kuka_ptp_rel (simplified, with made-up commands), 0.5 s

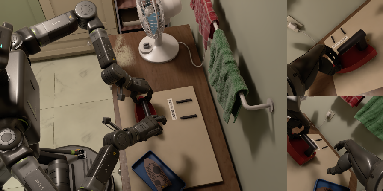R joints 87 63 -91 121 40 -38 53, 511 -170 158, 34 18 -92, 82 43 38, 80, tips 15 -1 125, 24 94 125, 6 94 125, -10 40 66, -22 39 59. L joints 94 25 -105 106 49 -73 91, 499 38 75, 0 0 -100, -100 2 0, 25, tips 21 -27 123, 23 -67 125, 2 -66 124, -10 -42 57, -22 -41 52. Torso joints 284. Camera 421 -836 1343, 6 58 -82, 98 -19 -6

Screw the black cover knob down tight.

R: PTP_REL {A1 0.00, A2 0.07, A3 0.00, A4 0.00, A5 0.03, A6 0.08, A7 -0.04}
L: PTP_REL {A1 -0.12, A2 -0.31, A3 0.00, A4 -0.04, A5 -0.12, A6 -0.18, A7 0.24}
L: GRIP(38.0)
L: SET_thumb({thumb_x -4.0, thumb_y 1.4, thumb_z 1.3})
L: SET_index({index_x -0.4, index_y -0.7, index_z 0.2})
L: SET_middle({middle_x 3.0, middle_y -1.0, middle_z 0.5})
L: SET_ring({ring_x 0.1, ring_y 2.3, ring_z 6.3})
L: SET_little({little_x 0.2, little_y 0.7, little_z 4.9})
